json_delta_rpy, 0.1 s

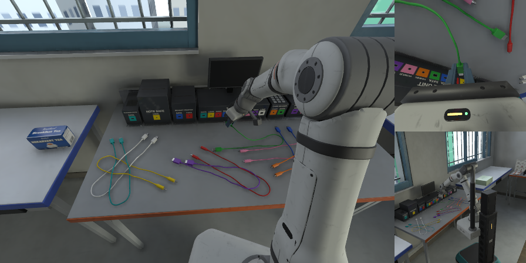R 584 199 76, 19 27 -94, -82 58 0, 15. Base. Head 17 46. Camera 1 174 603, 66 21 -72, 30 -95 0

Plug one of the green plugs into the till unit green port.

{"arm": {"position": {"x": 7.3, "y": -5.8, "z": -2.0}, "rotation": {"roll": 0.1, "pitch": -0.2, "yaw": -7.6}, "grip": 0.00}}
